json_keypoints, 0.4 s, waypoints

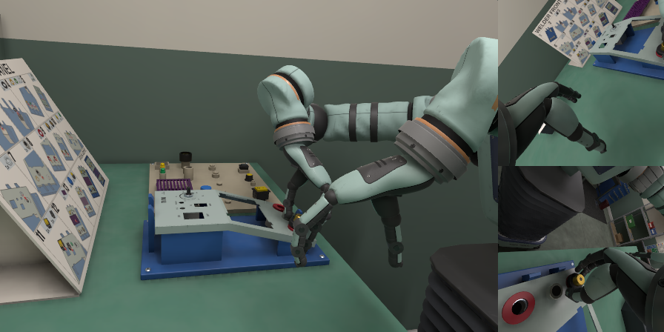R 494 -68 49, 25 3 -97, -60 79 -13, 31, tips 14 17 104, 20 61 105, 5 62 105. L 504 133 103, 0 0 -100, -99 15 0, 81, tips 13 10 103, 17 -88 105, 3 -88 105. Base. Camera 661 447 294, -15 -94 -29, -99 13 7
{"right": {"points": [463.8, -72.0, 165.3, 509.1, -88.4, 52.4, 478.0, -47.9, 45.8], "thumb": [13.5, 17.4, 104.4], "index": [20.2, 61.2, 104.8], "middle": [5.4, 61.7, 105.3]}, "left": {"points": [503.2, 133.1, 223.3, 453.8, 140.1, 103.1, 553.3, 125.2, 103.5], "thumb": [12.8, 9.6, 103.2], "index": [17.2, -88.1, 104.6], "middle": [3.2, -88.2, 105.0]}, "base": [0.0, 0.0, 0.000]}

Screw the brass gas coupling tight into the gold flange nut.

{"right": {"points": [465.6, -69.6, 161.8, 518.7, -75.1, 51.3, 471.6, -57.3, 39.9], "thumb": [13.3, 17.7, 104.5], "index": [20.2, 61.1, 104.9], "middle": [5.4, 62.2, 105.2]}, "left": {"points": [503.0, 133.9, 223.3, 453.7, 140.9, 103.1, 553.2, 125.9, 103.5], "thumb": [12.6, 10.4, 103.1], "index": [17.3, -88.1, 104.6], "middle": [3.3, -88.3, 104.9]}}
